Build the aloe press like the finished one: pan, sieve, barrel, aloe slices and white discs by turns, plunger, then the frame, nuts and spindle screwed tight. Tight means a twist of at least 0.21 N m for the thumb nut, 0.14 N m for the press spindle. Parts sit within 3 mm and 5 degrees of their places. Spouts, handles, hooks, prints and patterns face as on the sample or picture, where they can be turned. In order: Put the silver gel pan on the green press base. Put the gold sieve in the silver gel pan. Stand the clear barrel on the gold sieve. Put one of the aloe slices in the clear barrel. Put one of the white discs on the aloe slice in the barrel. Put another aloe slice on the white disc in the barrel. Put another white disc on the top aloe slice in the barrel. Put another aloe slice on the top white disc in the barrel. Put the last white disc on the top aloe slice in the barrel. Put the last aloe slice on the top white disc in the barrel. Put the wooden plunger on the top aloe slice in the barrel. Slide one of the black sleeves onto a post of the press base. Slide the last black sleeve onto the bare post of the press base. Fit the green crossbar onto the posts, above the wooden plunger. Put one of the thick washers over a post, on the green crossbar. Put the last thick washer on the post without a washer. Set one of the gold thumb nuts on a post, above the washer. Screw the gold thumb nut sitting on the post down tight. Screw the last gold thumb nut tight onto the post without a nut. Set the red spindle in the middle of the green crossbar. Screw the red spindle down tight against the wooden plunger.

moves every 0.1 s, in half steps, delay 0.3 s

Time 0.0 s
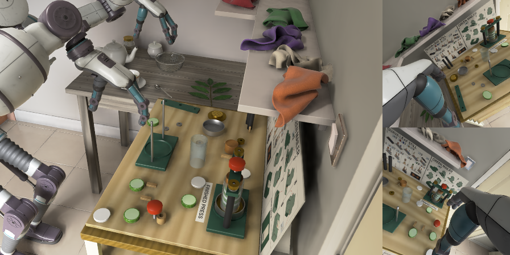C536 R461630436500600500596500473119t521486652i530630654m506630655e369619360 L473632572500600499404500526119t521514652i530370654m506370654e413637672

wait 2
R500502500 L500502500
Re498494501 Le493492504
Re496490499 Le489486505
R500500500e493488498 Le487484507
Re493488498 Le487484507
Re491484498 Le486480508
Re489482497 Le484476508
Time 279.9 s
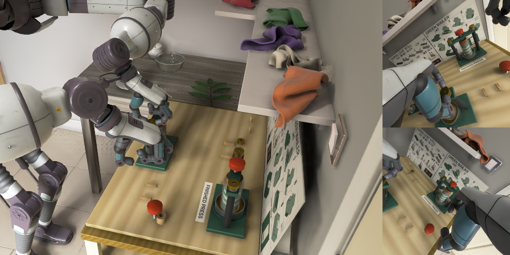C536 R479657415502600501599497512029t524524634i525592635m508554593e354609351 L480668477503600501401503510010t526463633i526421635m509445583e478604592

L500500498500516500500t499483493m500499498
L500500498500512500500
L500500498500512500500
L500500498500512500500
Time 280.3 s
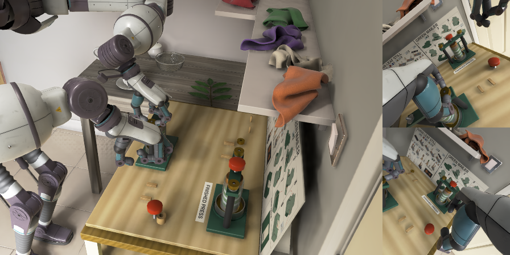C536 R479657415502600501599497512029t524524634i525592635m508554593e354609351 L480668477502600500404502529010t527464633i526421635m509445580e477603598

L500500498500510498500
L500500498500510498500
L500500498500512500500
L500500498500514500500e497494513
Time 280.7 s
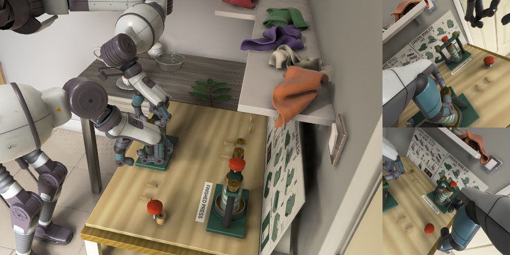C536 R479657415502600501599498512029t524524634i525592635m508554593e354609351 L480668477502600500407501537011t527463633i526421635m509444578e476603601

L500500498498512498500
L500500498498512498500
L500500498500512500500t497483492
L500500500500500500500
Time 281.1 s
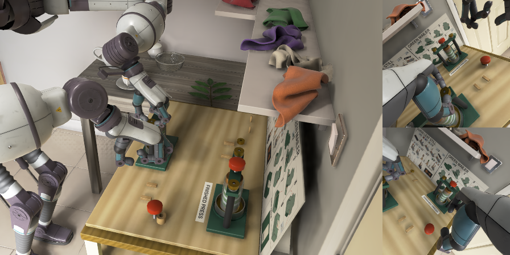C536 R479657415502600501599498512029t524524634i525592635m508554593e354609351 L480668477502600500410501543011t527464633i526421635m509444578e476602603

hold
hold
hold
hold
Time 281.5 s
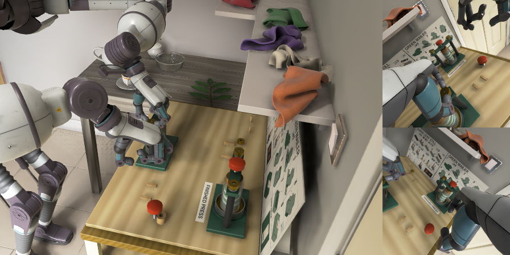C536 R479657415502600501599498512029t524524634i525592635m508554593e354609351 L480668477502600500412502547011t527463633i526421635m509444578e475602604

L500500500500514500500
L500500500500524500500
L502500500500528498500
L502500500500530498500e492492526
L500500500500530500500
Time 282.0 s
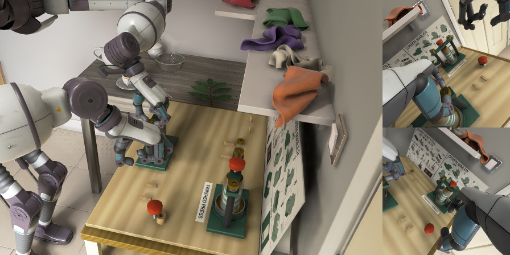C536 R479657415502600501599498512029t524524634i525592635m508554593e354609351 L480668477501600500413502549011t527463633i526421635m509444578e475603605

L500500498498530500500t496483493i504518491
L500500500498530500500
L500500500498530500500
hold
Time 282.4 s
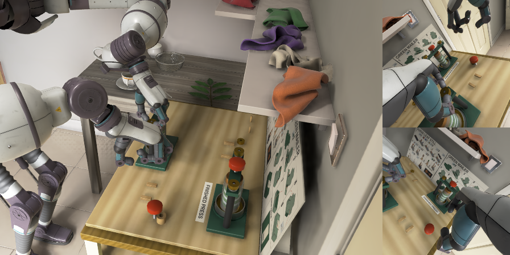C536 R479657415503600501599497512029t524524634i525592635m508554593e354608351 L480668477502600500424502565011t528464633i526421635m509444578e473601609

L500502500500508498500
hold
hold
L502502502498514500500t496483492
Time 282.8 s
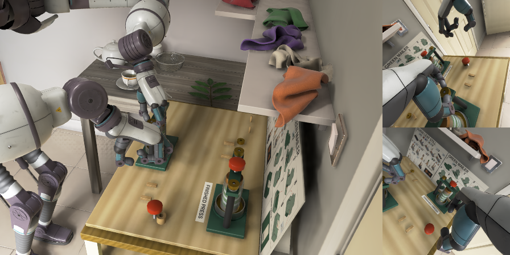C536 R479657415502600501599498512029t524524634i525592635m508554593e354609351 L480667477501600499436502577011t527464634i528421636m509444578e472601613

L502502502498526500500e495490513
L502502502500530500500
L502502502500528500500
L502502502498518500500
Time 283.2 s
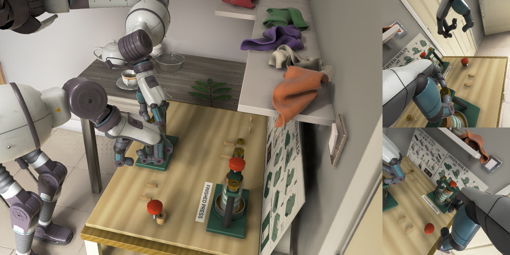C536 R479657415502600501599497512029t524524634i525592635m508554593e354609351 L480667476502600499440502580011t527464634i528421636m509444578e472601614

hold
L507502503
hold
L502502502500500500500
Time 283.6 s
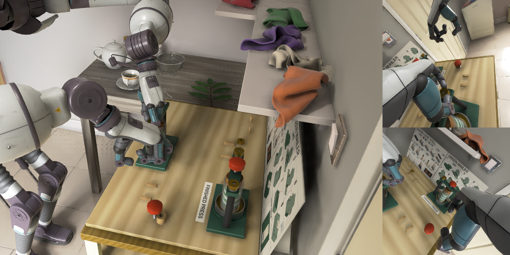C536 R479657415503600501599497512029t524524634i525592635m508554593e354609351 L479667476502600498455502589011t527464634i528421636m509444578e471599616

hold
hold
hold
Lt497486494i501515492
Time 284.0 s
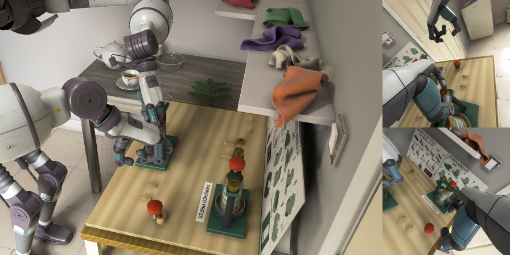C536 R479657415503600501599497512029t524524634i525592635m508554593e354609351 L479667476502600498455503589011t526464634i528421636m509444578e471599616

L504500501t498494498i500507497
Lt500501500i501500500
Li501499500
Lt500501500
Lt500501500i500498500
Lt500503500i500497500
Lt499507500i499493499m500501503
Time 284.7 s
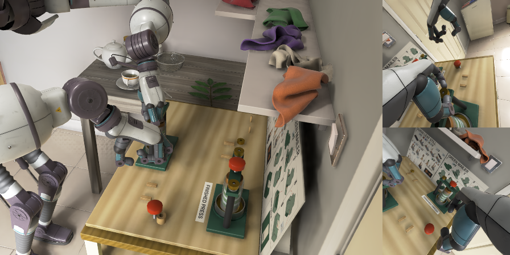C536 R479657415502600501599497512029t524524634i525592635m508554593e354609351 L479667476502600498455503589012t527465634i529420636m509444578e471599616

Lt498508500i498494499m500502508
Lt498503500i497497500m500502509
Lt499499499m500501509
L505502503500488500500i499500500m500499506
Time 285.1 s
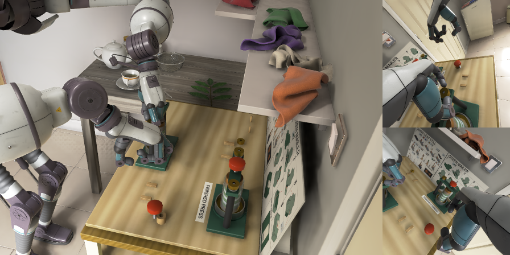C536 R479657415502600501599498512029t524524634i525592635m508554593e354609351 L480667476502600498455503589018t527468634i528417636m509445579e471599616

L510502506500472500500t499499500m500499504
L508502506502464502500
L503500503502462500500m500500501
L500500500500462498500m500500501e509500475
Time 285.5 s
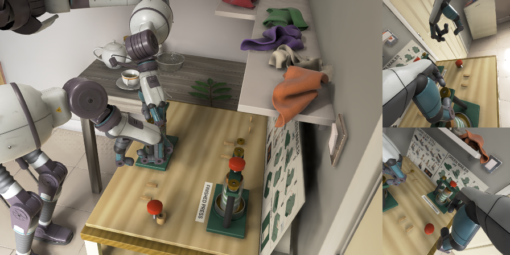C536 R479657415502600501599498512029t524524634i525592635m508554593e354609351 L480668477502600498449502586021t525471633i526413635m509446591e471600616

L500500500500462498500
L500498500502462500500
L500500500502462500500
L500500500502464500500
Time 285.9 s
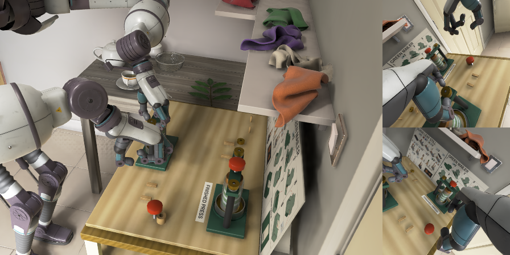C536 R479657415502600501599498512029t524524634i525592635m508554593e354609351 L481668477502600498427502568021t524470634i526413635m509446593e473601612

L498500500502464500500e511500459
L498500500502462500500
L498500498502462498500
L498502500502462498500e511502457
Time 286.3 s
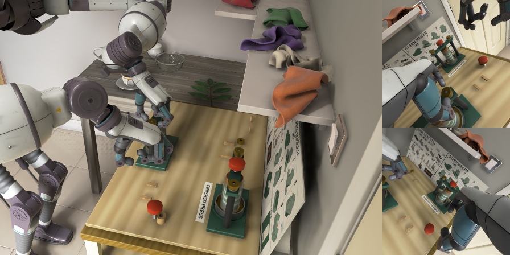C536 R479657415502600501599498512029t524524634i525592635m508554593e354609351 L481668477501600499411502545021t524470634i526413635m509446593e475603606

L498502500502462500500
L500500500502462500500
L500500498502464500500
L500500498502476500500
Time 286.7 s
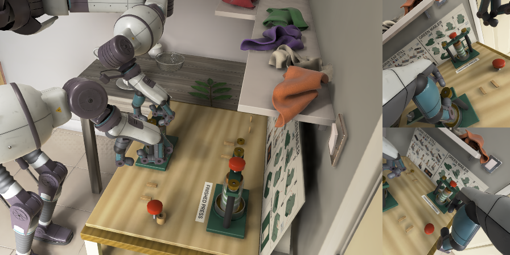C536 R479657415502600501599498512029t524524634i525592635m508554593e354609351 L481668478502600499402502518021t524470634i526413635m509446593e477604597

Le503496485
hold
Lt501499499
Li500501500
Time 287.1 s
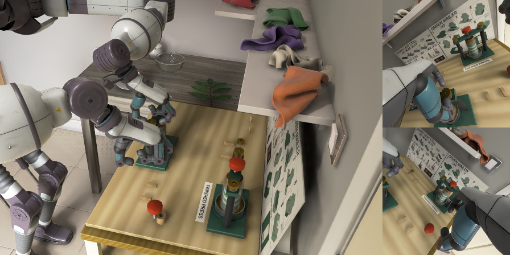C536 R479657415502600501599498512029t524524634i525592635m508554593e354609351 L481668478502600500400502496021t524471634i526413635m509446593e478606589

Li500505500
L500500500
Li500505500
Li501505500
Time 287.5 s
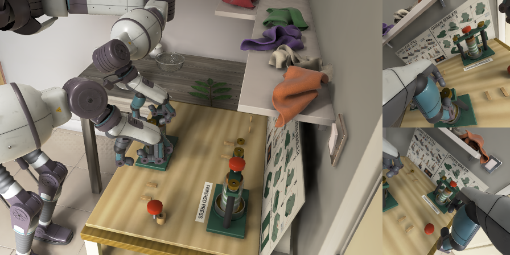C536 R479657415502600501599497512029t524524634i525592635m508554593e354609351 L481668478502600501400502496020t525470633i526414635m509446593e479605588

Li501505500
Li501505500
Lt499500500i500505500
Li499500500
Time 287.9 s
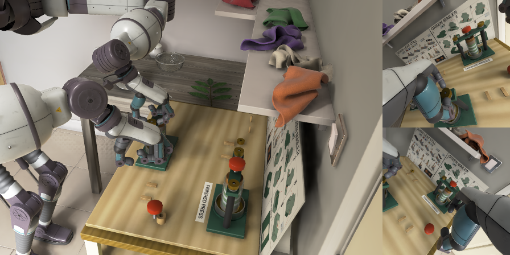C536 R479657415502600501599497512029t524524634i525592635m508554593e354609351 L481668478502600501400502496017t525470633i526420635m509446593e479605588

Lt500494499i501504498m500500499
Lt501487496i502510494m500500496
Lt501482494i503516491
Lm500500496
L504500499500510500500m500500496
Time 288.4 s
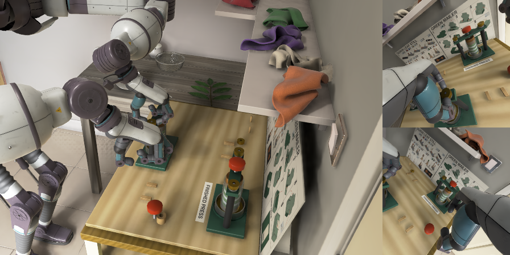C536 R479657415502600501599498512029t524524634i525592635m508554593e354609351 L481668478502600501400502496014t524469633i526424635m509446593e479605588

L504500499500522500500m500500496
L504500499500528500500m500500496
L503500497498528500500e493492534
L503502497498524500500m500500496
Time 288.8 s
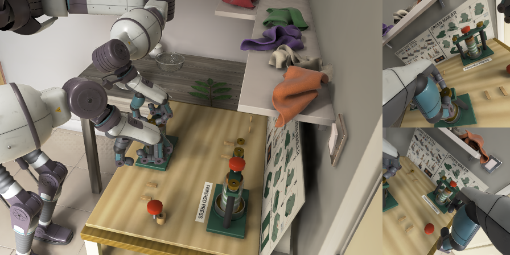C536 R479657415502600501599497512029t524524634i525592635m508554593e354609351 L480668478502600501400502499011t525466634i526424635m509446587e478605589

L503502497500518500500
L503502495500514500500t497485493m500499497
L503502495500512500500
L503502495500512500500
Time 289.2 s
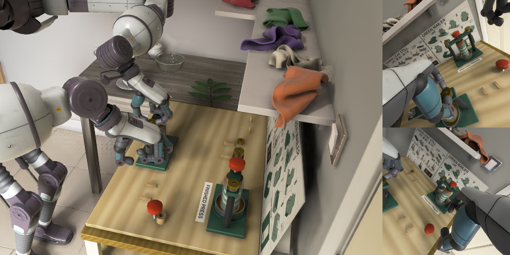C536 R479656415503600501599497512029t524524634i525592635m508554593e354609351 L480667478502600500401502517012t528466634i526424636m509446582e477603595

L502500498500498500500
hold
L502502498
hold
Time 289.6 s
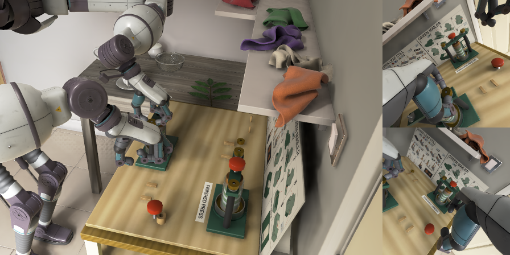C536 R479657415502600501599497512029t524524634i525592635m508554593e354609351 L481667478502600500403502525012t529467634i526423636m509445580e477603598

hold
L502502498500514500500
L503502497500526500500t495485493m500500499
L503500497500530500500
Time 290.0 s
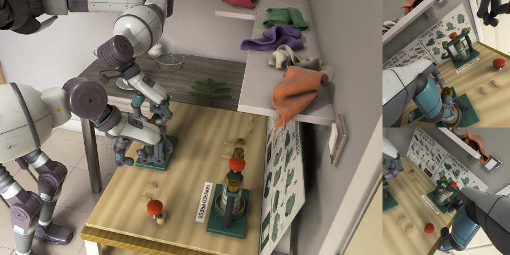C536 R479657415502600501599497512029t524524634i525592635m508554593e354609351 L480667478502600500402502521012t529466634i526423636m509445580e477604597

L501500496500530502500e494490526
L501500494500530502500
L500500492500530500500
L498500492500530500500
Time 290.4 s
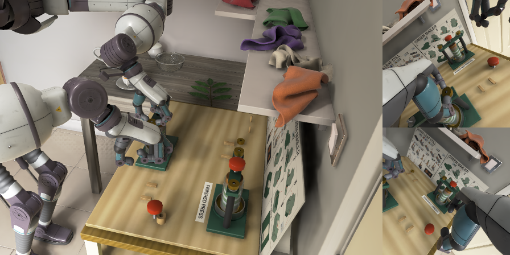C536 R479657415502600501599497512029t524524634i525592635m508554593e354609351 L481667478503600500406503534012t526466634i526424636m509445579e476604601

R500502498 L498500492500530500500
L498500490500520500500
hold
hold
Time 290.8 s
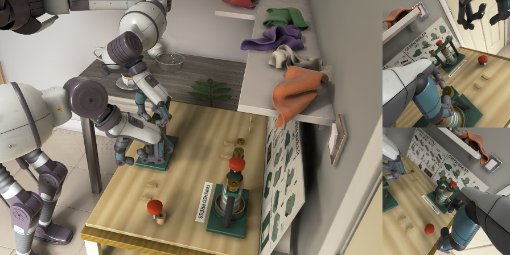C536 R479657415502600501599497512029t524524634i525592635m508554593e354609351 L482668478502600500415502552011t526465633i526424635m509445579e474602607

hold
L500500498500500500500
hold
hold
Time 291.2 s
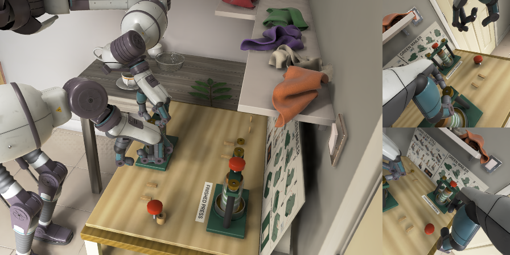C536 R479657415502600501599498512029t524524634i525592635m508554593e354609351 L482667478503600500419502559011t526465633i526424635m509445579e474603609

hold
L500500500500500500500
hold
hold
hold
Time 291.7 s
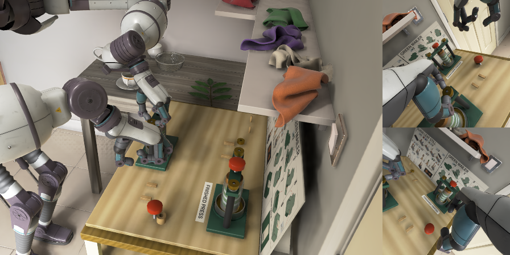C536 R479657415502600501599498512029t524524634i525592635m508554593e354609351 L482667478503600500418502558011t526465633i526424635m509445579e474603609

Lt497487495
Lt499494498i502509496
Lt500500499i500501500
Lt500501500i500499500
hold
Lt499501499i500500499
Lt499502499i500499499
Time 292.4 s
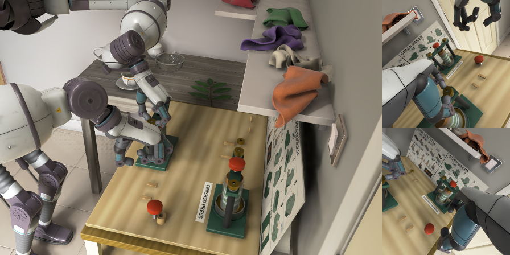C536 R479657415502600501599497512029t524524634i525592635m508554593e354609351 L482667478503600499418502557012t527466633i526422636m509445579e474603609

Lt499505500i499495499m500500501
Lt499508500i499489499m500501507
Lt499505500i499492500m500502509
Lt499501500m500501509
L500492498500504500500t499498500m500500507
L499478494t499497500i500501500
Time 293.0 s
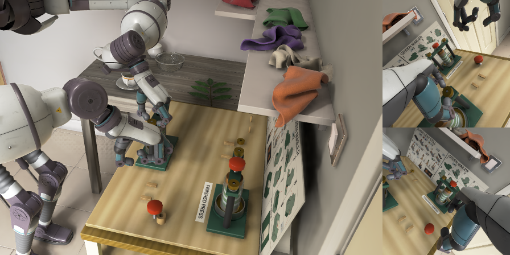C536 R479657415502600501599498512029t524524634i525592635m508554593e354609351 L482667478503600500418502558022t526472633i525416635m509445581e474603609

L510474498500502500500m500499503
L526482508
L552496521
L575506532e488498536
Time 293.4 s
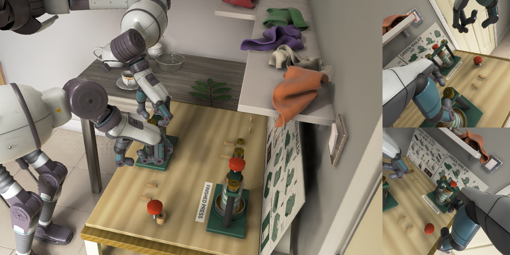C536 R479657415502600501599498512029t524524634i525592635m508554593e354609351 L482665478503600499419502559023t524472633i525412635m509446591e474602609

L589516539e486502536
L593524541e486508536
L591532539498500500500e488514527
L589538539498498500500e489518525
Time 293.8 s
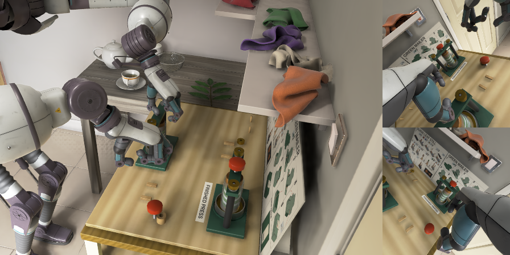C536 R479657415502600501599497512029t524524634i525592635m508554593e354609351 L489663480503600500420502560022t524471633i525413635m509445593e472601614

L588542538498496500500e492522518
L586546538e494522512
L586548538500496498500e495522507
L584552536500494498500e498524500
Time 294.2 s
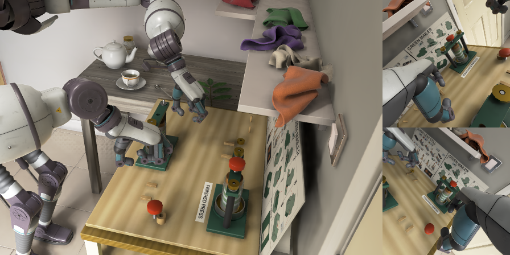C536 R479657415502600501599497512029t524524634i525592635m508554593e354609351 L512670490502600499419502559022t524471633i525413635m509445593e469603620

L582554535e500522498
L579556533498496500500
L581556533
L581556533
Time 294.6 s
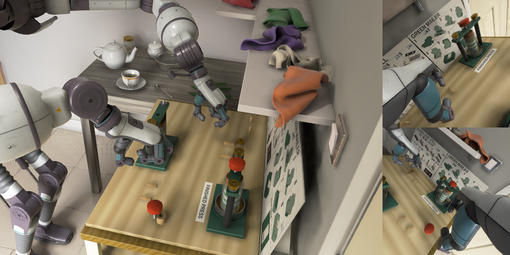C536 R479657415503600501599497512029t524524634i525592635m508554593e354609351 L531680498501600499418502557022t524471633i525413635m509445593e469608621

L577556532e506524480
L570552529e509520475
L556542522
L538532516
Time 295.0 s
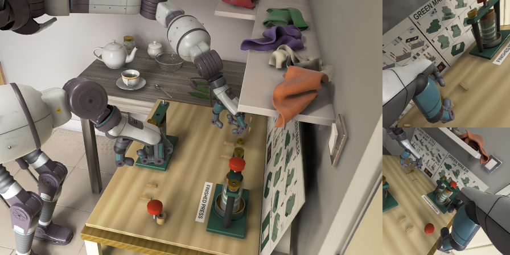C536 R479657415502600501599497512029t524524634i525592635m508554593e354609351 L547691505500600498417501555022t524471633i525413635m509445593e469614619

L522516507
L509506502
hold
hold
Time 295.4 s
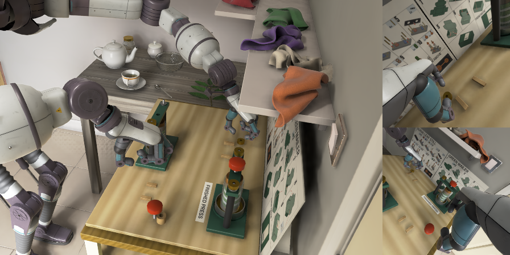C536 R479657415502600501599498512029t524524634i525592635m508554593e354609351 L561702511500600498417501555022t524471633i525413635m509445593e471618614

L500502502
L501510504502498498500
L501520506
L501526504
